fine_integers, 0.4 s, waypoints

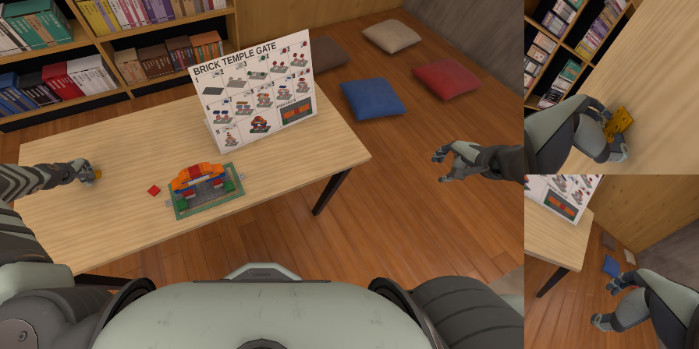R 387 -438 940, -1 0 -100, 98 -17 -1, 44, tips 13 11 105, 20 67 106, 5 68 105, -8 33 55. L 482 595 719, -1 0 -100, -93 -38 1, 17, tips 14 -18 91, 14 -58 92, 5 -37 54, -8 -34 49. Base. Head 0 62. Camera 115 -1 1423, 47 0 -88, 0 -100 0
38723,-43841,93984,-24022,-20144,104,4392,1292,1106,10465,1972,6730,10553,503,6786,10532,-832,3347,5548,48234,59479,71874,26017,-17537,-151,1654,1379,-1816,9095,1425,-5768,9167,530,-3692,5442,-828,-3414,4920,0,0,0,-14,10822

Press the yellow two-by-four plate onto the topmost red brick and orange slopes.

38809,-43891,93960,-24017,-20140,104,4397,1286,1135,10463,1973,6722,10555,500,6867,10527,-834,3346,5558,48312,59485,72420,26013,-17534,-144,209,1370,-2224,8966,1521,-5110,8964,532,-3795,5222,-831,-3604,4710,4,32,-5,-15,10816
